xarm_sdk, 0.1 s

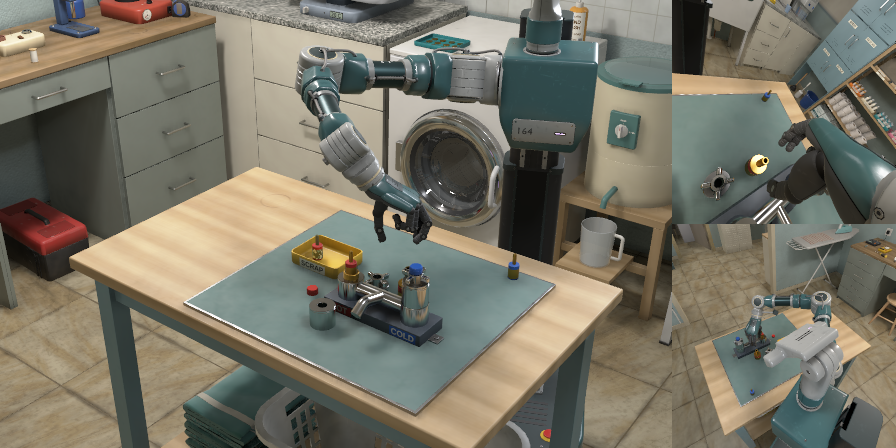R 489 -228 156, 0 1 -100, -24 97 1, 52, tips 15 14 125, 24 81 126, 7 80 126, -10 40 66, -22 39 59. Base. Camera 2014 59 1001, -85 -23 -47, -26 97 -1
arm.set_servo_cartesian([489.1, -228.5, 155.7, 179.5, -0.1, -166.3])
arm.set_gripper_position(458)
arm.move_thumb(15.0, 13.5, 124.8)
arm.move_index(24.1, 80.6, 125.6)
arm.move_middle(6.6, 80.0, 125.6)
arm.move_ring(-9.9, 40.4, 65.7)
arm.move_little(-21.5, 38.9, 59.3)
base.move(0.0, 0.0, 0.0)

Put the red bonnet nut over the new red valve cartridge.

arm.set_servo_cartesian([482.1, -212.9, 138.9, 179.4, -0.1, -158.3])
arm.set_gripper_position(455)
arm.move_middle(6.5, 80.0, 125.5)
arm.move_ring(-9.9, 40.5, 65.9)
arm.move_little(-21.3, 38.9, 59.3)
base.move(-0.1, 0.0, 0.0)
